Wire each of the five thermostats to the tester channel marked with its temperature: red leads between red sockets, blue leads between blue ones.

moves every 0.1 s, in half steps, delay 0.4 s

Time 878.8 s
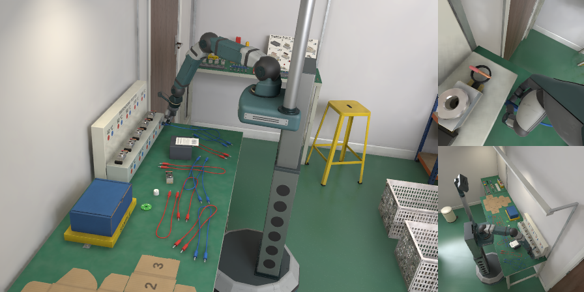C528 R444746764463583457516551585000t517537605i518558608m507546563e499616729

R507502500
R504502500500500500500
hold
R503502498
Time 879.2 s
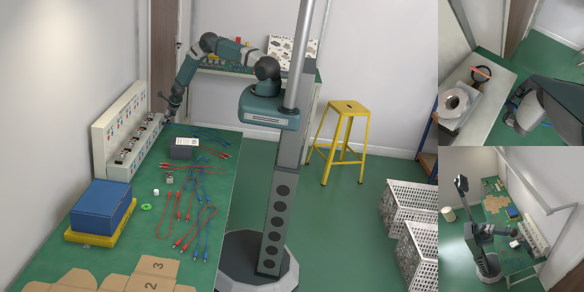C528 R444746764464583457516551585000t518538606i518558608m507546563e499616729

R504502500
hold
Rt503523483i505477482
Rt501511493i502488493
R502502499t500499500i499500500
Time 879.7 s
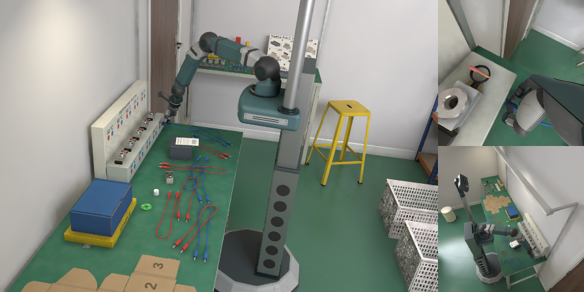C528 R444746764463583457516551585000t518538606i518558608m507546563e499615729

Rt500497500i500503500
Rt500495501i499505500
Rt500494501i500506500m500499504
Rt500494501i500505500m500498507
Rt500497500i500502500m500498507
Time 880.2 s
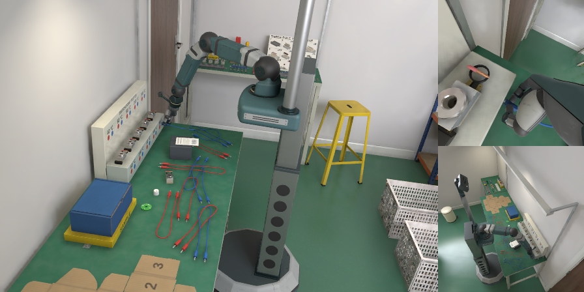C528 R445746764463583457516551585000t518537606i518558608m507546563e499615729

Ri500500499m500499507
R506500499500498500500m500500505
R517504497503496501500
R524506497504494500500
